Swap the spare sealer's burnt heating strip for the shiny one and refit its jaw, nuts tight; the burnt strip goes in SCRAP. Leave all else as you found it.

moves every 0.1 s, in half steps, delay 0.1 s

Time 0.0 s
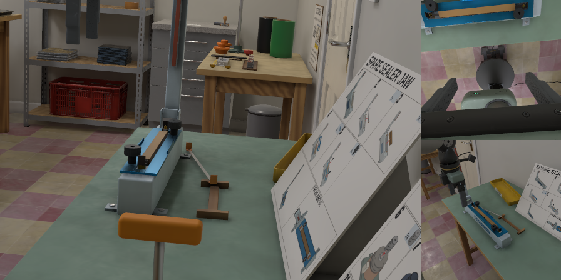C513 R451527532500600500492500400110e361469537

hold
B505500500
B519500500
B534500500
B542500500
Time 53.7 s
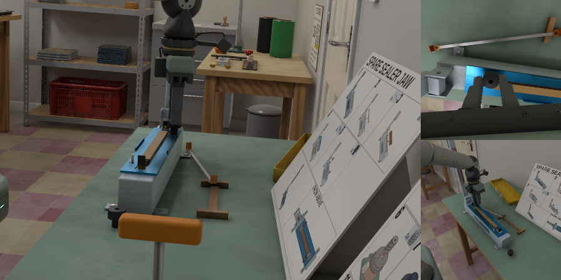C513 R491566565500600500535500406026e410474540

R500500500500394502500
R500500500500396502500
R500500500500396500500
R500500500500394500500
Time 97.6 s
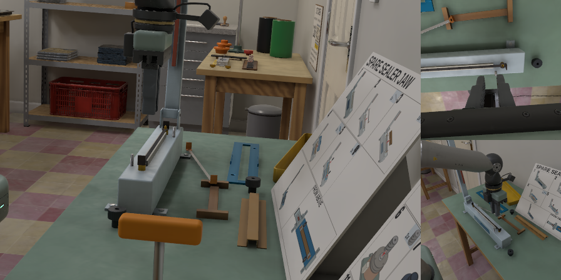C513 R482554512500600500493500400019e397471532

R498542500500502500500
R502526500
hold
hold
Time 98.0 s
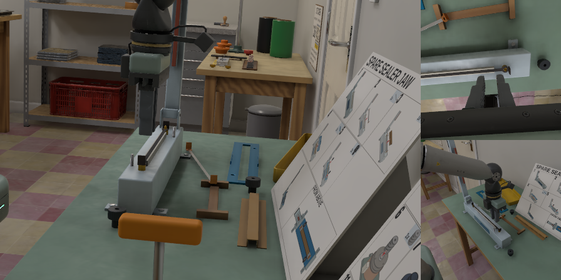C513 R482560512500600500492500400019e399471531

hold
R497508484
R496518466
R496526458502498500500
R497528462
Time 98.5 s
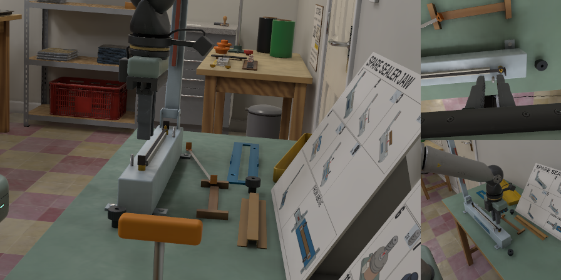C513 R481562508500600500492500400019e400471531

R497528476
R498526490
R500516498
hold
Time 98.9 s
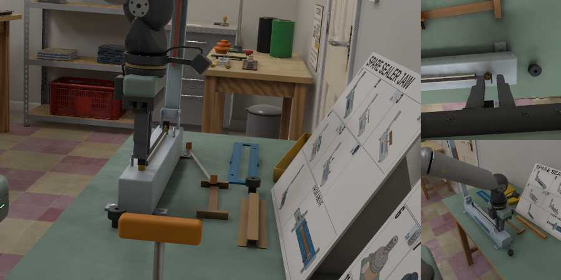C513 R481569503500600501493501400019e403472529

hold
R500500500500500500482
hold
hold
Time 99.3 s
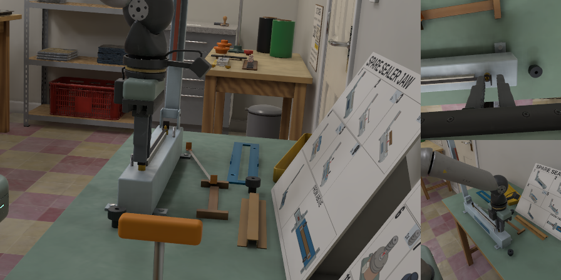C513 R481569503500600500493500400010e403472529

hold
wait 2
R500478500
R502456502498500500500
R511450512498502500500
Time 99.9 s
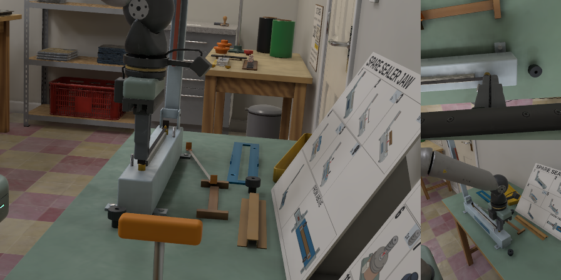C513 R481566503500600500493500400001e401472529

R523456524
R534472536500504500500
R544488547500506500500
R558500560500506500500
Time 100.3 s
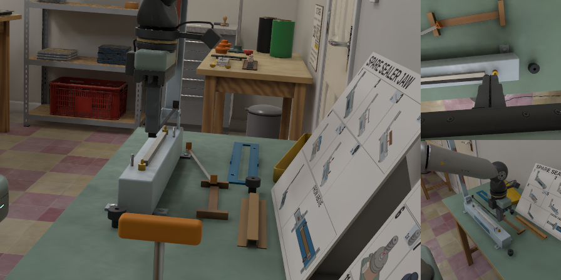C513 R485558508500600500491500400001e402472530

R573506569500506500500
R585514571500508500500
R591522568502510500500
R592528566502510500500
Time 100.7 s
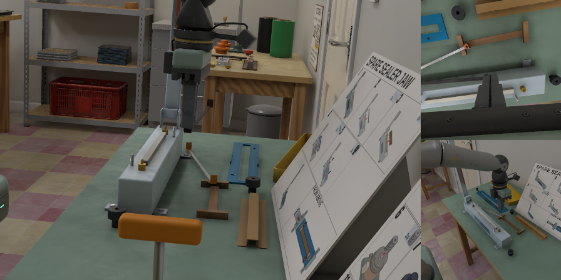C513 R503560524499600499484499401001e419478533

R593530561500508498500e585546526
R595532559500508498500
R595532561500508498500
R597532559500510498500
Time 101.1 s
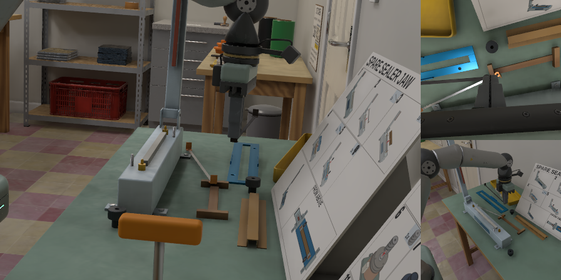C513 R521566536499600499478499402001e433486537

R595532559500510500500
R586528553502508500500
R574526547502506498500
R555518534500504498500
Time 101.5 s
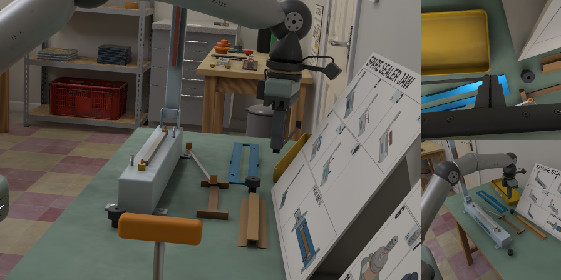C513 R543573550499600500471500404001e455508544

R537512521500504498500
R518504511
hold
hold
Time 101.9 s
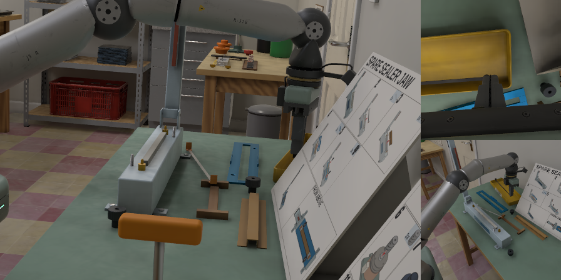C513 R550575554500600499469499405001e460515546

hold
R502500502502502500500
R503500504502504500500
R503500504
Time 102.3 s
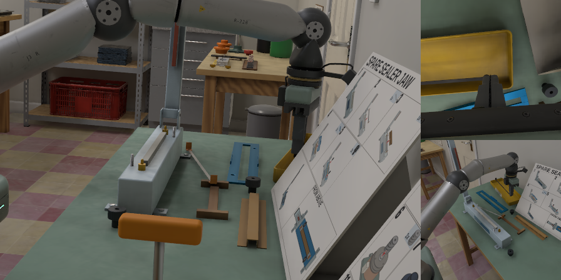C513 R550575555500600500468500405001e460515546

hold
hold
hold
R500520500
R500542500
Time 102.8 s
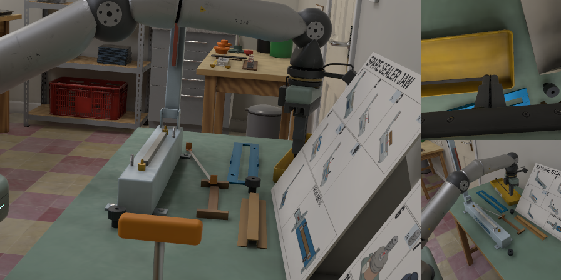C513 R551576555500600500467500406001e460516546

R498550500
R498542500
R500522500
R500508500498500500517
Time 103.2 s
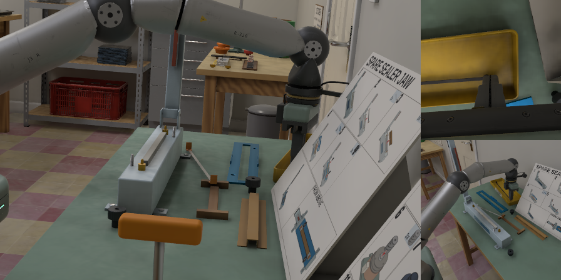C513 R550585555500600500467500406001e461516546

R500500500
hold
hold
hold
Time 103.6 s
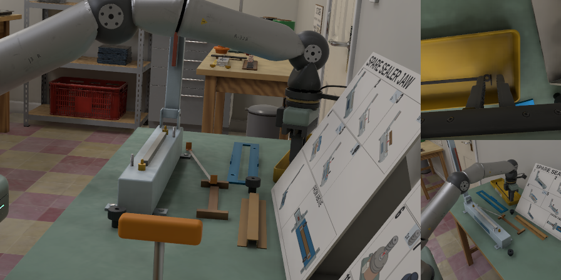C513 R550585555500600499467499406018e461517546

hold
R500478498
R495454497
R478444494500492500500
R461448487500486500500
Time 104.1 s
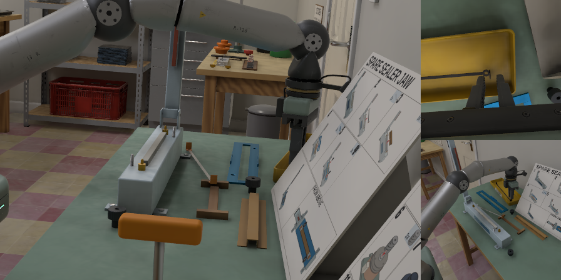C513 R549579555500600500468500405018e460515546

R439458479500478500500
R421472472500472502500
R404476468500466502500
R395478465500462500500
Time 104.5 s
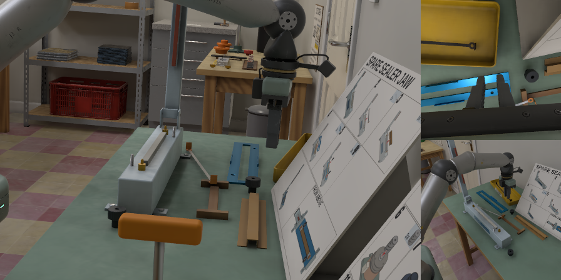C513 R532570549500600500490500401018e443494542

R395476465500464500500
R404480470500466502500
R428486475500474502500
R452490483500484502500
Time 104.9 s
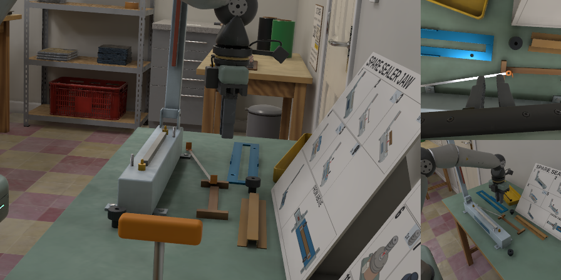C513 R512566542501600500514500401018e425481537

R476496492500492502500
hold
hold
hold
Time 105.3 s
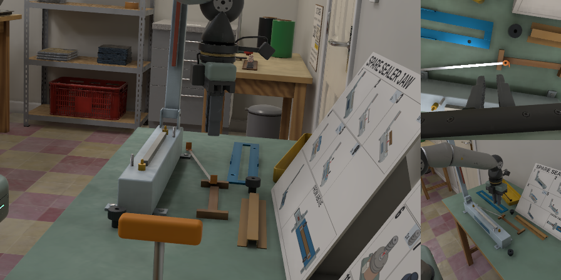C513 R509565541500600500518500402018e423479536

R503520485
R506542470
R508560458
R506564458
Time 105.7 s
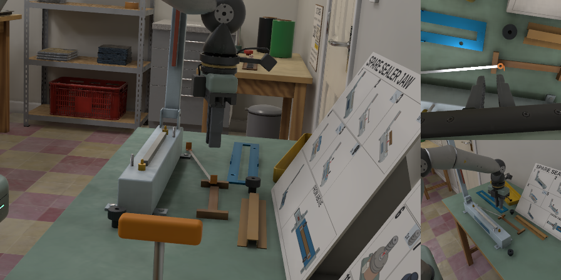C513 R510571536500600500518500402018e424480535

R504558471
R503544485
R501524496
R500508498
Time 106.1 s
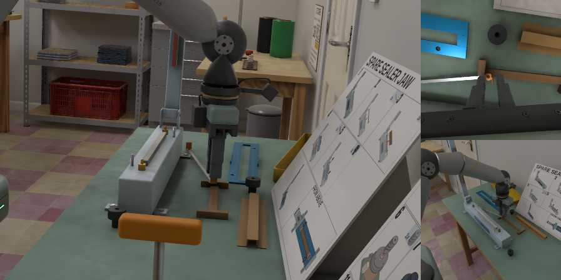C513 R511583531500600500518500402018e430484533

hold
R500498500498500500482
hold
hold
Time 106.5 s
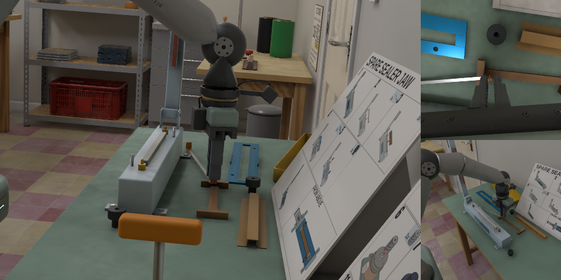C513 R511583531500600499518499402001e430484534

hold
hold
hold
R500480500502500500500
R502456498
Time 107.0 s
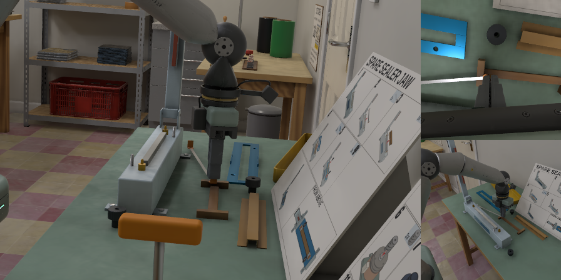C513 R511583531499600499518500402001e430484534

R502432487502502498500
R504420479500506500500
R502416467500508500500
R501424461500510500500
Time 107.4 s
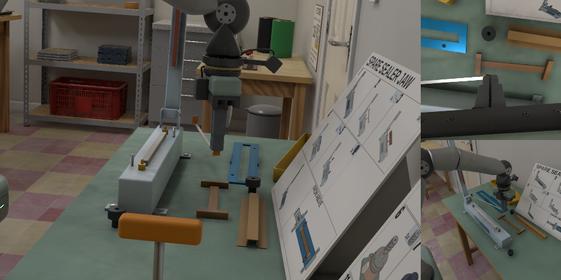C513 R511565526500600500514500401001e424480532

R489434455500512500500
R477446456500512500500
R459462457500510500500
R443480458500510500500
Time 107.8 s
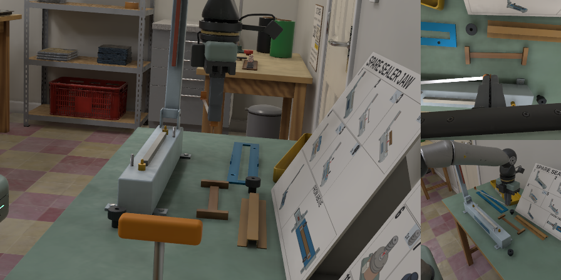C513 R506553517501600500506500400001e418477530

R428492457500512500500
R423498458500512500500
R427502461500510502500
R436504465500508502500
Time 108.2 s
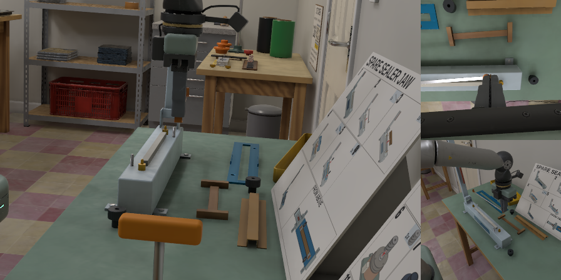C513 R490552508501600500497500400001e405473530

R448516473500508500500
R459528479500506500500
R477542486
R491548494
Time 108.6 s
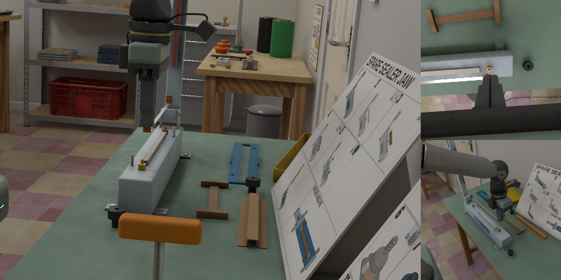C513 R482557503501600501493501400001e399471530

R498544498
R498534500500502500500
R500520500
hold
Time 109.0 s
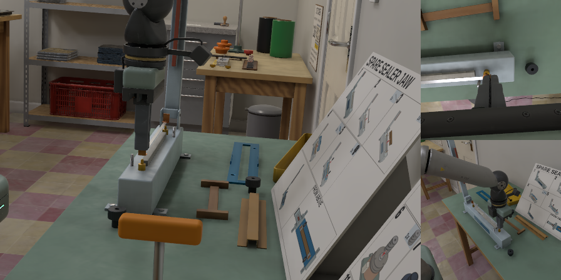C513 R481565502501600500492501400001e401472529

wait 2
R500500502
R498502502498500502500
R498506502
R500508502
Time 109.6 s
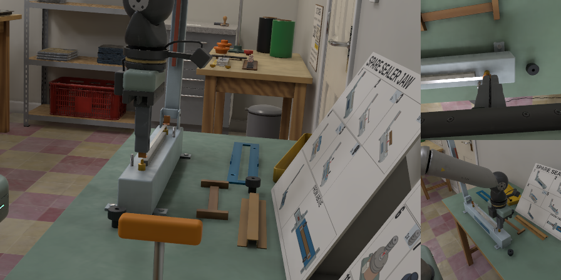C513 R481566503500600500492500400001e402472529

R500508500
R500508500
R500508500
R500508500
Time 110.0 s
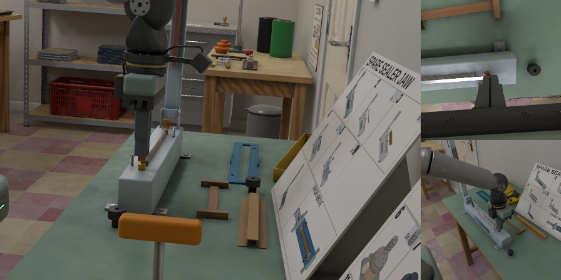C513 R481568503499600500492500400001e403472529

R500506500
R500504500
hold
hold
R500502500500500500517
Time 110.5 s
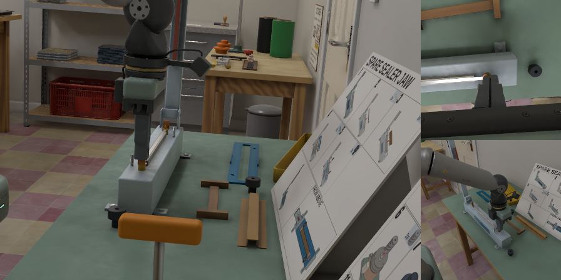C513 R481569503500600500492500400001e403472529

hold
hold
hold
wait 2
R500478500
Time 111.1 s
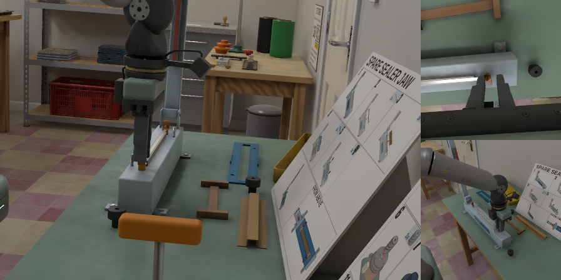C513 R481569503500600500492500400018e403472529

R504458497500496500514
R513452493500486500500
R526460487500474500500
R539480482500462500500
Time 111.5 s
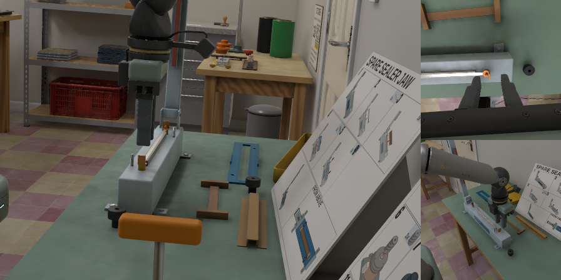C513 R484560501500600500503500400032e403472529

R550498476500450500500
R567510467500434500500
R580516460500418500500
R591518456500408500500
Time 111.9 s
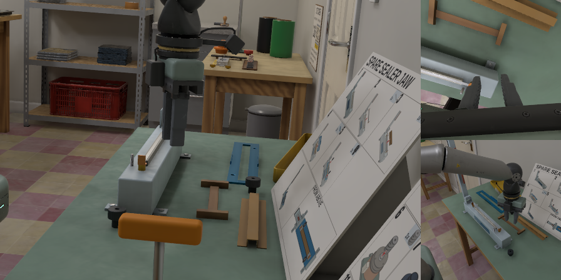C513 R495560496500600500542500409032e412475526

R593518455500404500500
R589518456500408500500
R580516460500418498500
R565520467500432498500
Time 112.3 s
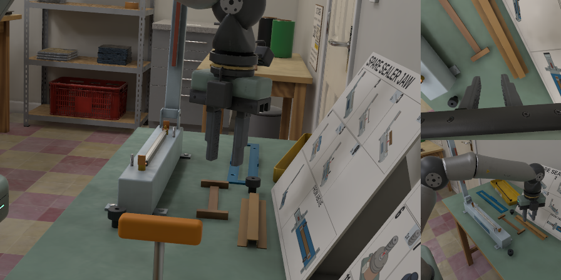C513 R515564486499600500591501458032e430486516

R548526476500448500500
R532542486500466500500
R519556492500482498500
R507554497
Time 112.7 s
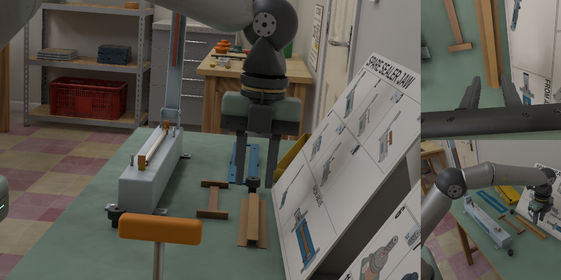C513 R525573482499600500600501492032e441497509

R502544498
R500524498500500500500
hold
hold
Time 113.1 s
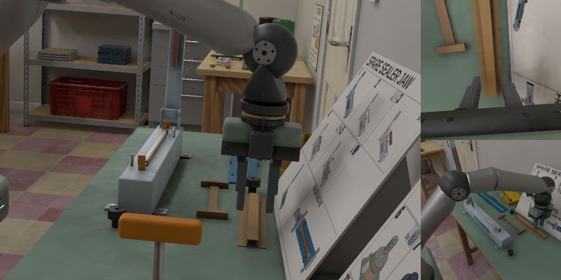C513 R525580481499600500600501493032e442498508

hold
R503508526
R504516550500500498500
R506520560
R504520552
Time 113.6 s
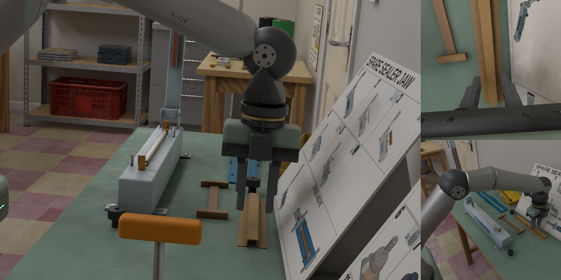C513 R526581487500600500600500493032e442497510

R503528534502502500500
R503530516
R501520504
R500506502
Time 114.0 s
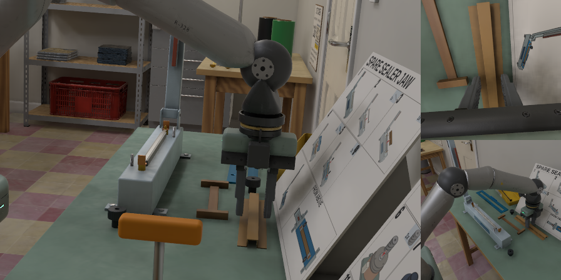C513 R526588495500600500600500492032e443497513

hold
hold
R500500500500500500480
hold
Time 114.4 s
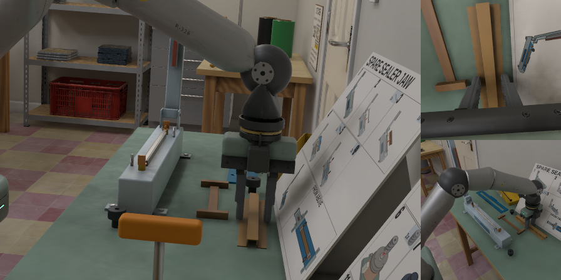C513 R526588495501600500600499492029e443497513

hold
hold
R500500500500500500495
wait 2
R498474500498500500500
R493450505
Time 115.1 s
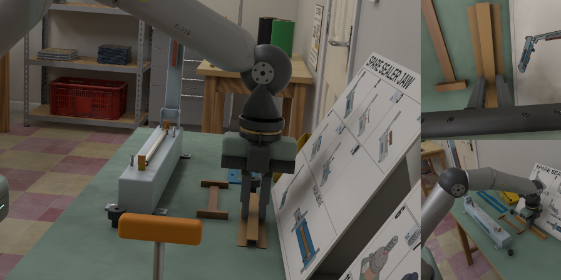C513 R526588495500600500600500492016e443497513

R480440522
R463444538
R444450556
R432458568500500502500
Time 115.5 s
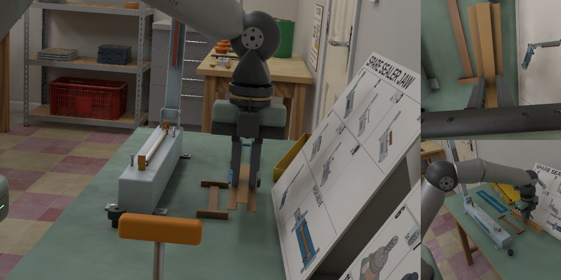C513 R518574502501600499600499492016e433487518

R427460575
R423458576
R421458578
R423460578
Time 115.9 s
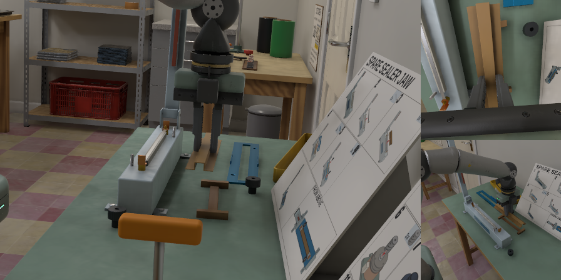C513 R502565519500600499600499492016e416477527

R429462573
R435468564
R447482553
R459500543
